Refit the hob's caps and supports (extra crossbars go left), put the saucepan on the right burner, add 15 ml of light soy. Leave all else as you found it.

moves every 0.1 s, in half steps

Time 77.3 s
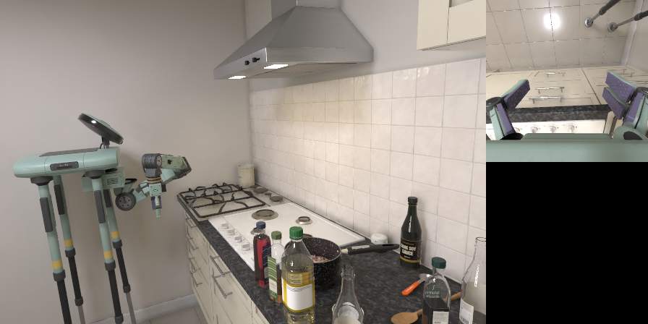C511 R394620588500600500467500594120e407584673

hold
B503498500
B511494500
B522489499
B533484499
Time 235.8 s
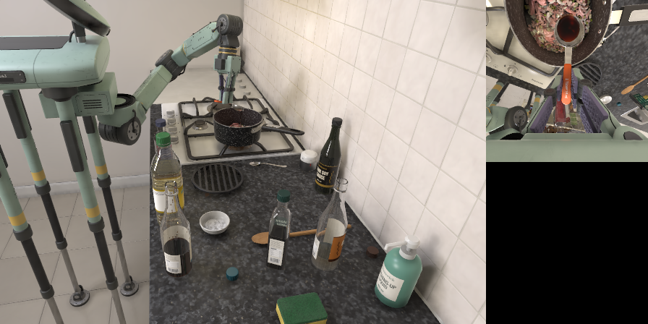C531 R487610543493596472577488437014e429600603

R515474516463490519500e513530507
R514476519463492519500e513532507
R516480522464492517500e510534508
R516482522464490517500e508536510
R515484524462490516500e510542510
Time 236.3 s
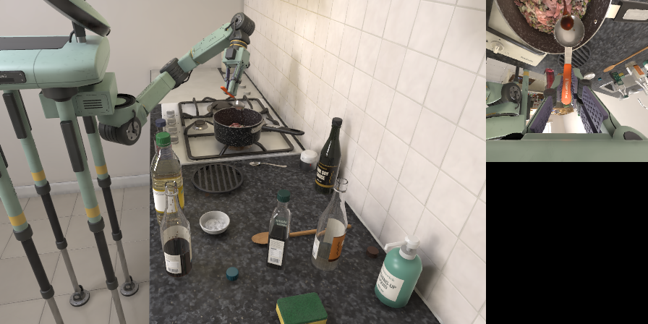C531 R491604548482578440584481450014e432609605

R516486528460490516500e512552511
R514488530462490516500e510556510
R512490529462490514500e504554511
R512494529461492512500e496552511
R512496531463492512500e496552509
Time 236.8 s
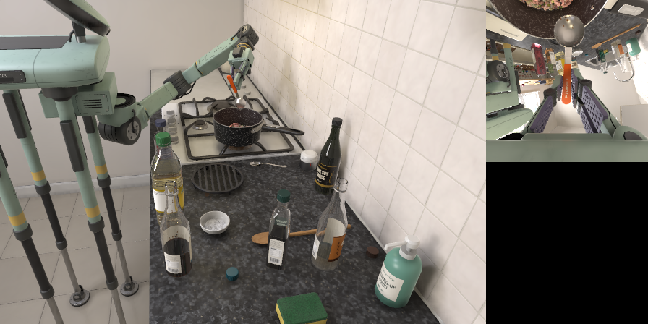C531 R495601556480547414591477466014e433623608

R510498529467492511500e492550509
R506500522474494509500e497548505
R503500515480496506500e500542502
R503500507e500520500
Re502506498
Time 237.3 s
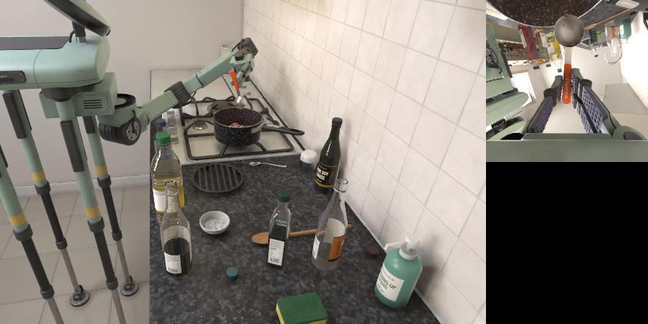C531 R497600562482526405594477476014e433634610

R500498498500500500500
R500500500
hold
hold
hold
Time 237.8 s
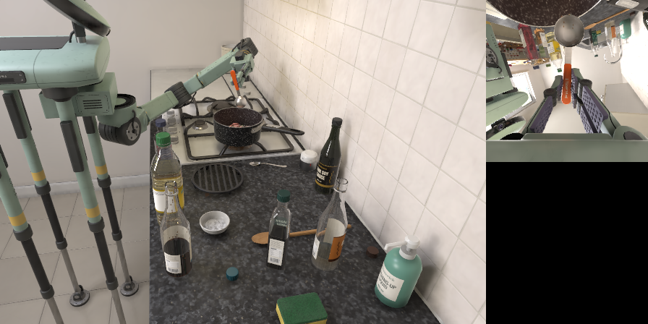C531 R497600562482526405594477476014e433634610

hold
hold
hold
hold
hold
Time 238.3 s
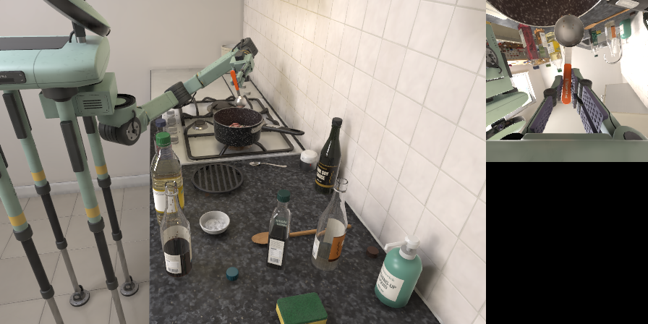C531 R497600562482526405594477476014e433634610

hold
hold
hold
hold
hold
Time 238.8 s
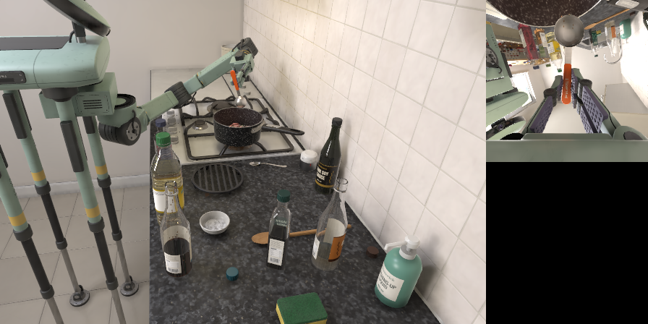C531 R497600562482526405594477476014e433634610

hold
hold
hold
hold
hold
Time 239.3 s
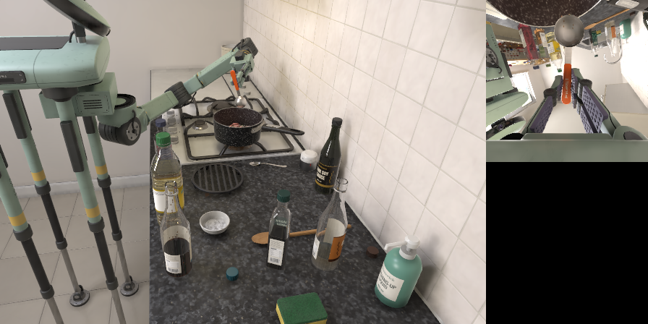C531 R497600562482526405594477476014e433634610

hold
hold
hold
hold
hold
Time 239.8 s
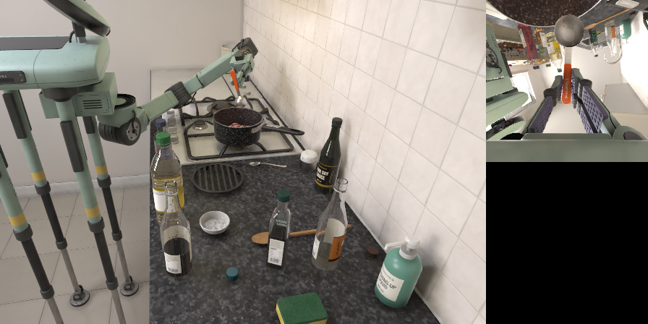C531 R497600562482526405594477476014e433634610

hold
hold
hold
hold
hold
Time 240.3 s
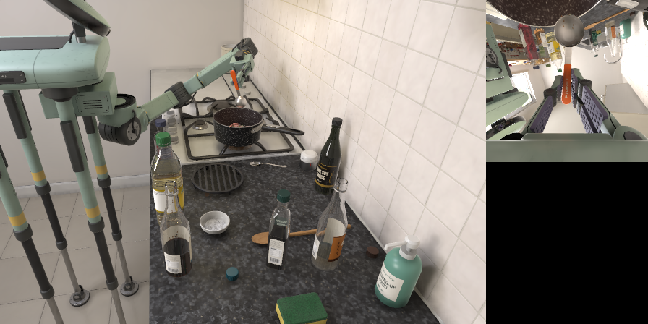C531 R497600562482526405594477476014e433634610

hold
hold
hold
hold
hold
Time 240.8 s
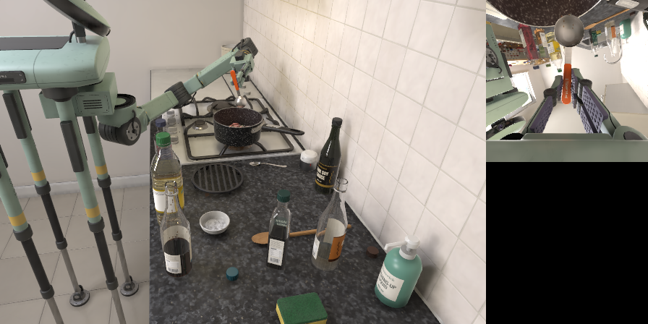C531 R497600562482526405594477476014e433634610

hold
hold
hold
hold
hold
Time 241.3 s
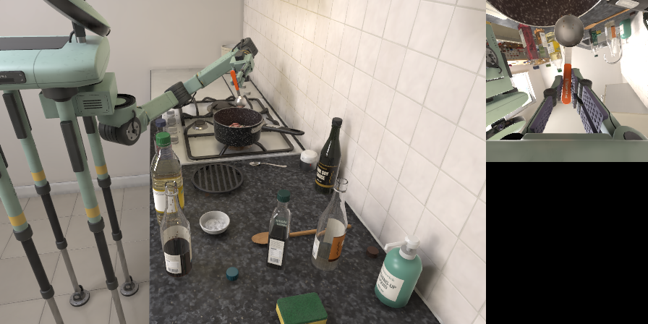C531 R497600562482526405594477476014e433634610

R496500489513502495500
R493500476529506490500
R489500465539510488500e510438490
R486500460548512486500e505426487
R480508459555512481500e503426486
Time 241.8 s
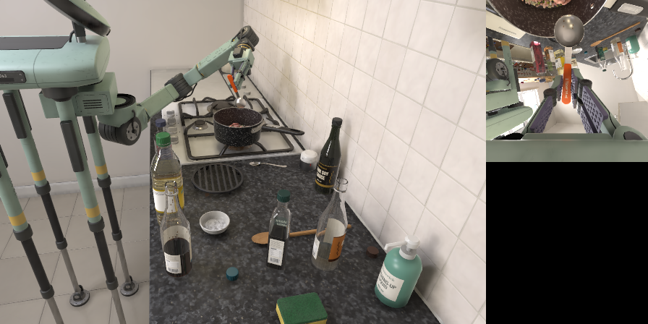C531 R494600555479553418590478463014e435622608

R480516459558514478500e497432485
R480522461556514475500e493438486
R477526462557514473500e491442486
R476532470557514473500e486450489
R477536475555514471500e469440491
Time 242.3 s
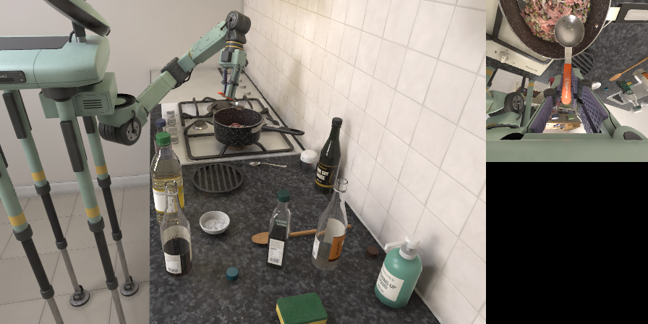C531 R488607545489592461579485441014e432606604

R478540481554514469500e455434492
R479544485554514469500e459446491
R484544488550514468500e471462492
R493540484543512470500e490474490
R516530465534510477500e528480473
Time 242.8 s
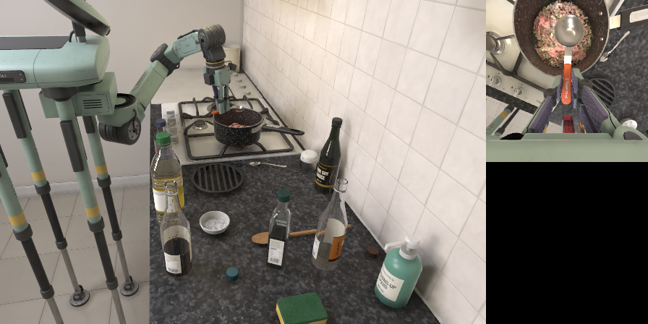C531 R484619540515598510567497426014e424593601

R542518439522510484500e559474453
R560508423511508494500e570468439
R567502416502506498500e578478433
R570500415498506498500e582494432
R567502416498506498500e586514433
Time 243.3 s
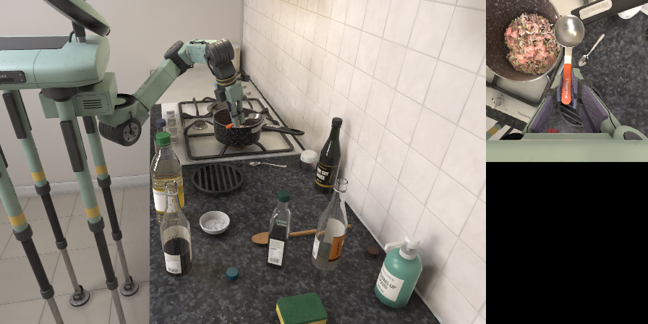C531 R499622520523596519562501422014e444587585

R568504414498506498500e587524429
R568508414498506500500
R564510413498506500500
R564514412498506498500
R564518412498506498500e547508416
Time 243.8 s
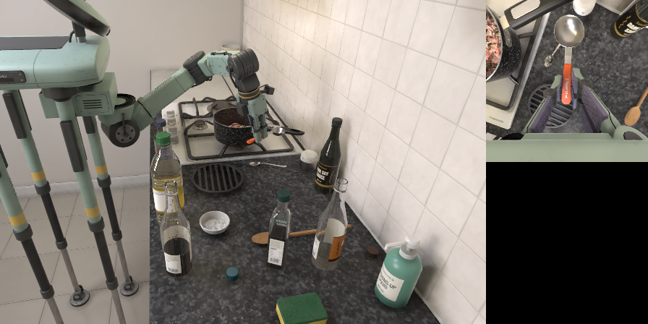C531 R518624496524596518557501418014e464591563

R564522413498508500500e540510417
R562524413498508500500e537516414
R560530413498508498500e534522411
R560536413498510498500e529528412
R559540415498510498500e527532412
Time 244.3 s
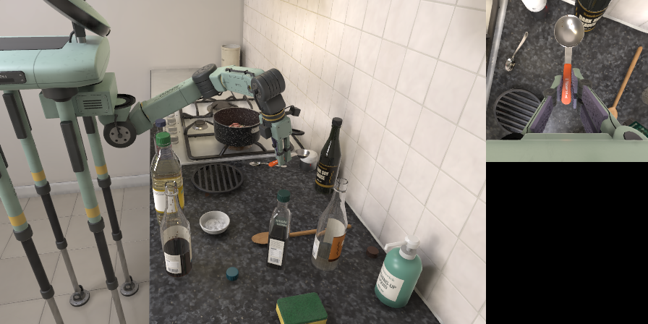C531 R534631473525596516551501414014e474596538

R554546420498510498500e522534415
R551554423498512500500e516538417
R545562434498514500500e512540433
R536568448498514498500
R523568470498510498500
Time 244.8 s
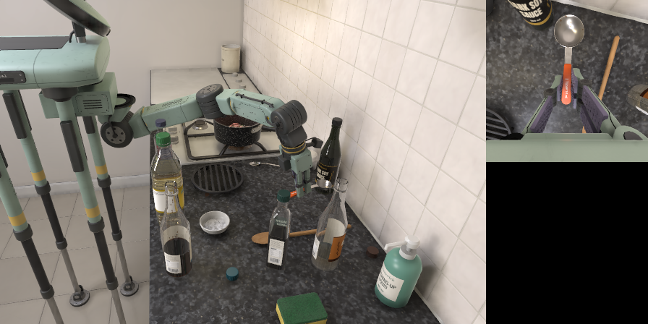C531 R547646453527596512541500409014e478606517

R513564486498506500500
R507554497
R502546500
R500534500500500500500
R500522500500500500515
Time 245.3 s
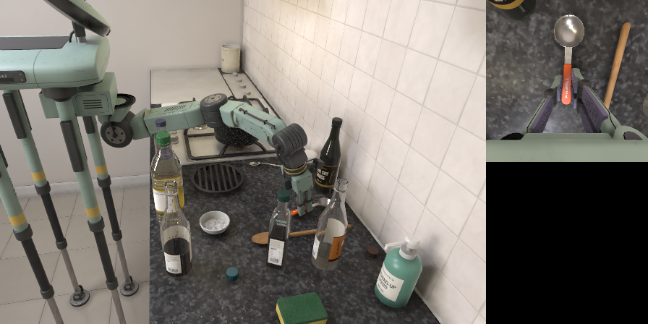C531 R549660452528595511538500408014e481613518

R500510500
Re498492500
hold
hold
hold
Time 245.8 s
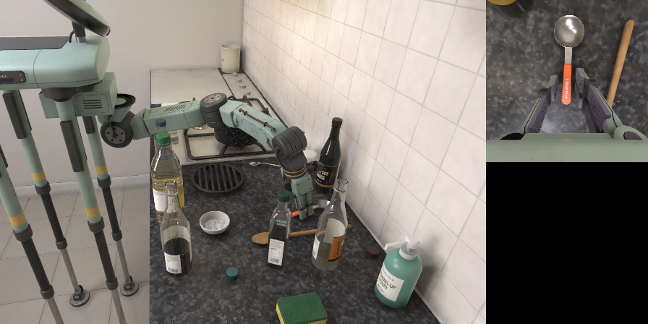C531 R549661452528595511538500408030e481613519

hold
hold
hold
hold
hold
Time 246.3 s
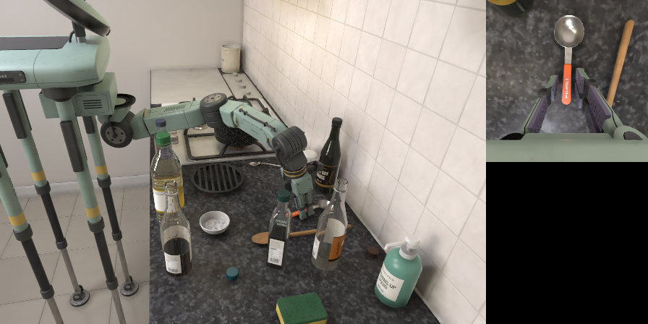C531 R549661452527596511538500408030e481613519

hold
hold
hold
hold
hold
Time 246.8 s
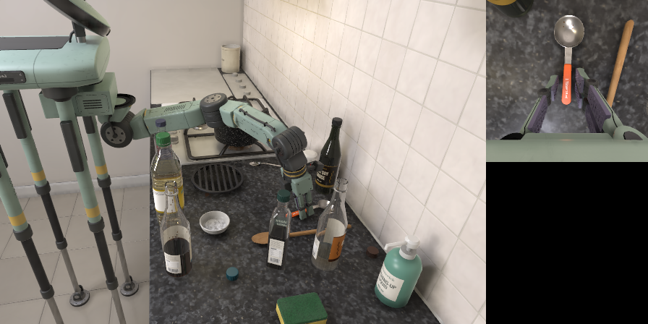C531 R549661452527596511538500408030e481613519

hold
hold
hold
hold
hold
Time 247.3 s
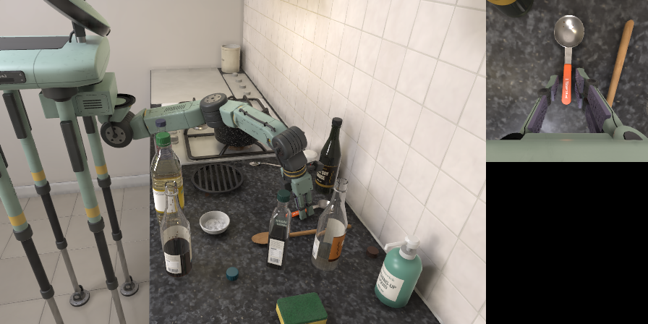C531 R549661452527596511538500408030e481613519

hold
hold
hold
hold
hold
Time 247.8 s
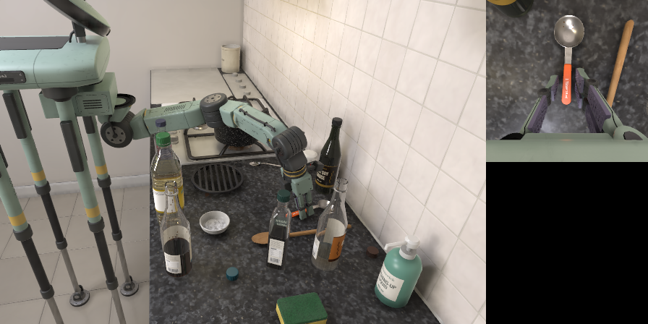C531 R549661452527596511538500408030e481613519

hold
hold
hold
hold
hold
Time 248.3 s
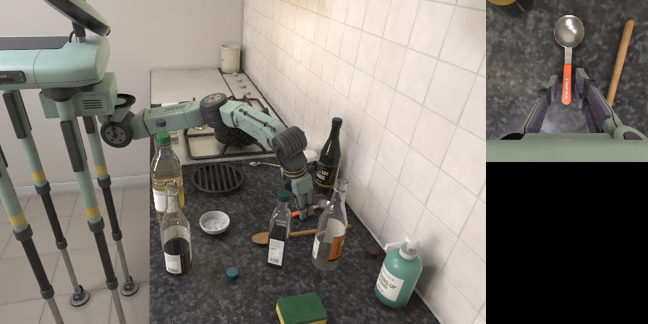C531 R549661452527596511538500408030e481613519

hold
hold
hold
hold
hold
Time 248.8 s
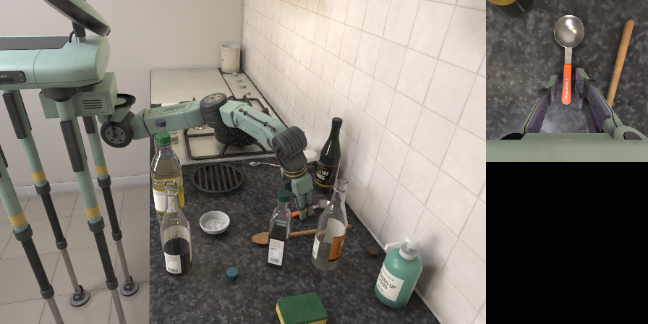C531 R549661452527596511538500408030e481613519

hold
hold
R498464502
R495428505500500500530
R487410514
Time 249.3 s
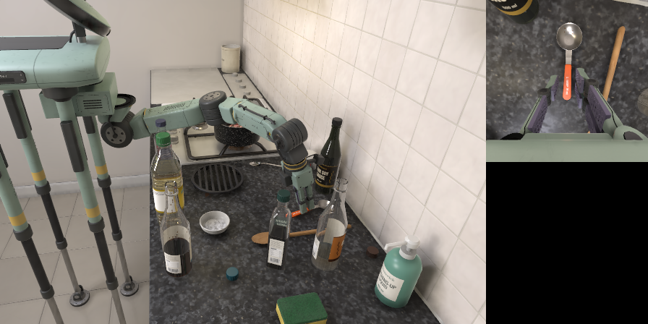C531 R548653452528595511538500408030e480609518

R481410522
R470414533e483450529
R463418539e483450539
R463424541e483456541
R463432541e483462539
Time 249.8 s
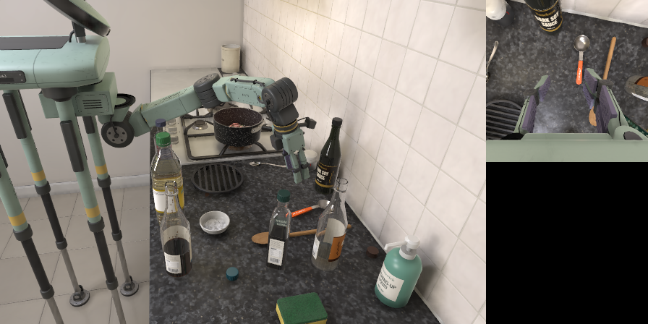C531 R540630461528595511538499408060e475597527

R470446534e485470530
R478460524
R489480512
hold
R500502500
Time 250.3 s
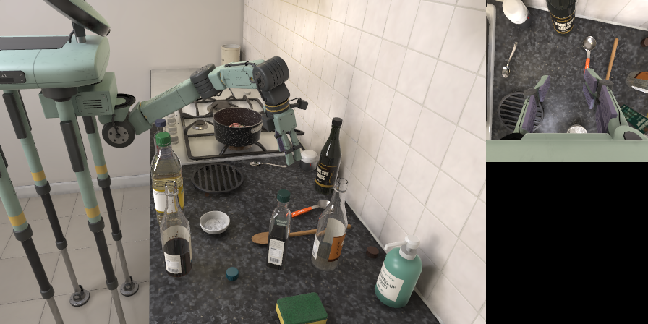C531 R535621466528595511538500408060e473592532

hold
hold
R500500500
hold
hold
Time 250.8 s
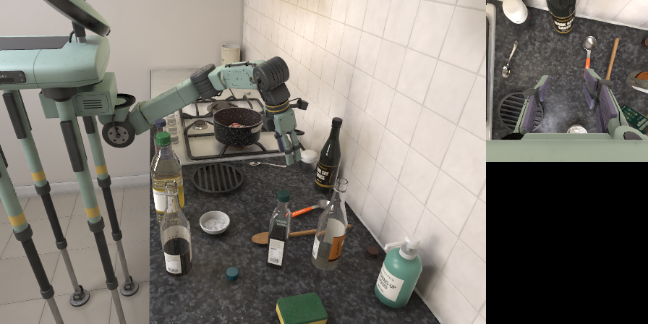C531 R535621466527596511538500408060e473592532

hold
hold
hold
hold
hold
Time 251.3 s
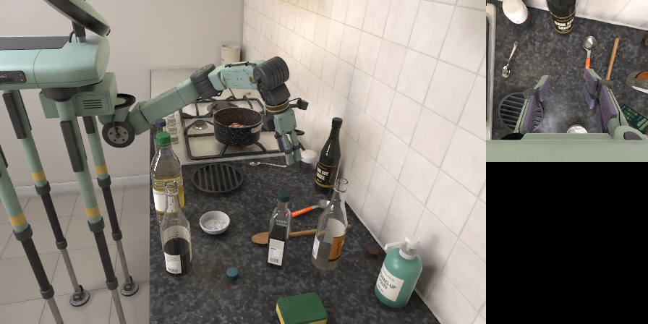C531 R535621466527596511538500408060e473592532

hold
hold
hold
hold
hold
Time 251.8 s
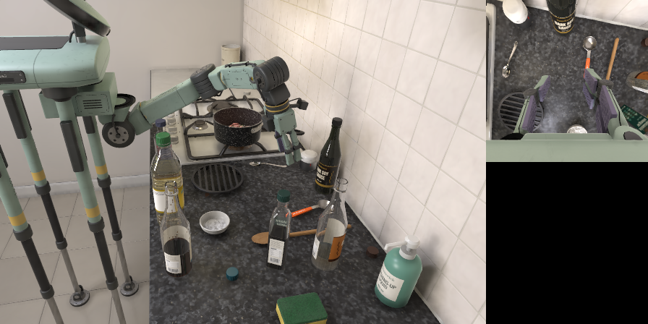C531 R535621466527596511538500408060e473592532

hold
hold
hold
hold
hold
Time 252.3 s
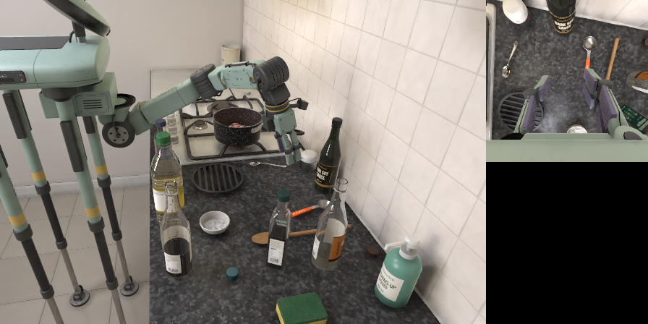C531 R535621466527596511538500408060e473592532

hold
hold
hold
hold
hold
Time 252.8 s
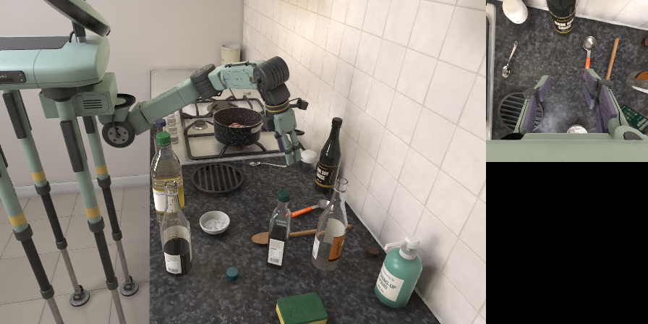C531 R535621466527596511538500408060e473592532

hold
hold
hold
hold
hold
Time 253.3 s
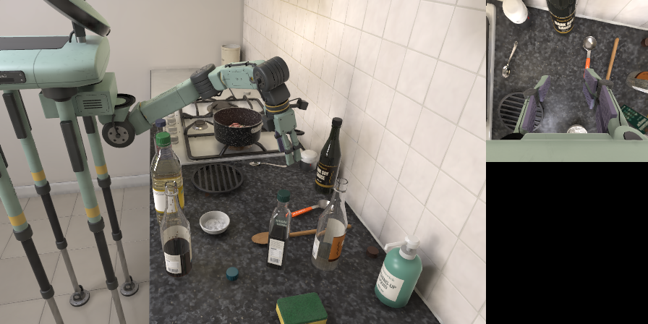C531 R535621466527596511538500408060e473592532

done
